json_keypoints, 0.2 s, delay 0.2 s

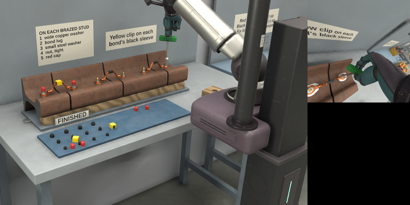R 683 -183 1042, 0 1 -100, 70 -71 -1, 14, tips 15 33 124, 23 61 125, 7 62 124, -10 43 56, -22 42 51. Base. Camera -712 1003 1539, 71 -57 -41, -61 -79 4
{"arm": {"points": [683.5, -184.6, 1161.5, 671.0, -171.0, 1041.8, 694.8, -195.2, 1041.3], "thumb": [15.1, 32.6, 123.9], "index": [23.1, 61.3, 124.9], "middle": [6.8, 61.7, 124.1], "ring": [-9.8, 42.7, 56.2], "little": [-21.9, 41.7, 50.6]}, "base": [0.0, 0.0, 0.000]}

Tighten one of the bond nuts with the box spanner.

{"arm": {"points": [684.8, -181.8, 1167.8, 682.3, -172.1, 1047.8, 686.4, -191.7, 1047.8], "thumb": [19.5, 62.5, 110.9], "index": [20.9, 45.5, 119.0], "middle": [5.7, 49.1, 118.6], "ring": [-9.9, 42.9, 56.1], "little": [-21.3, 41.0, 51.0]}, "base": [-0.2, 0.0, 0.000]}
